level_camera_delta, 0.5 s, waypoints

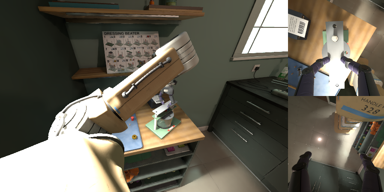R 306 142 -152, 0 100 0, -49 0 87, 126, tips 0 -74 146, 0 74 147. L 138 387 539, 10 99 9, 66 0 -75, 28, tips 0 20 146, 0 -24 147. Base. Head 61 31. Camera 567, 0 52 86, 100 0 0

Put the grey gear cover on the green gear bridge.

R500500500500500500500i500500500 L499512500500500500486t500474487i500539480 B500500500 E500499
